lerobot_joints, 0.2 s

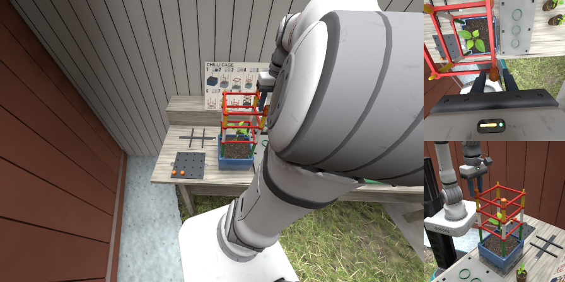R joints 35 -7 106 0 81 -16, 355 -205 429, -1 1 -100, -32 -95 -1, 38. Torso joints 465. Base. Head -18 48. Camera -1 126 735, 64 -21 -74, -31 -95 0
{"j1.pos": 34.9, "j2.pos": -6.7, "j3.pos": 106.3, "j4.pos": 0.1, "j5.pos": 81.1, "j6.pos": -16.2, "grip.pos": 35, "t1.pos": 464.9, "forward.pos": 0.0, "left.pos": 0.0, "turn_left.pos": 0.0, "pan.pos": -17.9, "tilt.pos": 47.9}

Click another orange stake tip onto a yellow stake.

{"j1.pos": 34.5, "j2.pos": -7.0, "j3.pos": 103.0, "j4.pos": 0.1, "j5.pos": 84.6, "j6.pos": -15.7, "grip.pos": 35, "t1.pos": 465.0, "forward.pos": 0.0, "left.pos": 0.0, "turn_left.pos": 0.0, "pan.pos": -17.8, "tilt.pos": 48.0}
